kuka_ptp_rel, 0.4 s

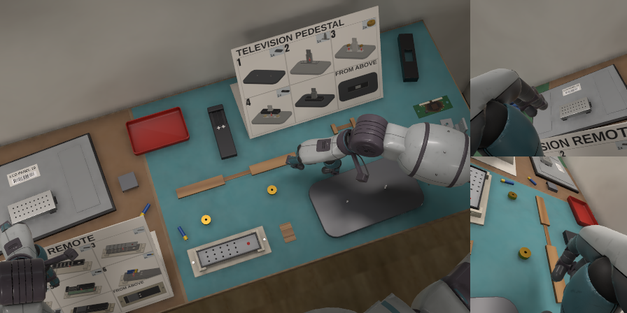R joints 132 91 -90 126 97 -56 -8, 586 -369 74, 1 1 -100, 74 67 2, 27, tips 24 25 133, 25 91 135, 8 54 93. L joints 112 47 -27 106 61 -115 33, 740 330 336, 0 0 -100, -100 0 0, 119, tips 21 14 152, 30 -130 154, 6 -130 154. Torso joints 256. Base. Camera 156 164 1757, 32 -21 -92, -61 -79 -3

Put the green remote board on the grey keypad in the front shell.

R: PTP_REL {A1 0.34, A2 5.40, A3 0.29, A4 0.47, A5 -14.64, A6 -1.79, A7 24.32}
L: PTP_REL {A1 0.52, A2 -0.13, A3 0.01, A4 -0.16, A5 0.06, A6 -0.29, A7 -0.03}
SET_torso({t1 -3.2})
